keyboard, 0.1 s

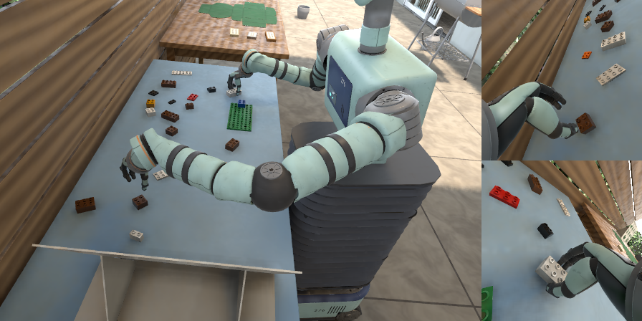R 30 689 1293, 0 100 0, -58 0 82, 36, tips 13 15 104, 18 64 105, 4 64 105. L -225 620 614, 0 100 0, 76 0 -65, 40, tips 13 -13 104, 18 -66 105, 3 -66 105. Base. Camera 1448, 6 65 76, 100 -9 0

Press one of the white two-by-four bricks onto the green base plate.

R> x7 thumb 0 1 0 middle 0 -2 0
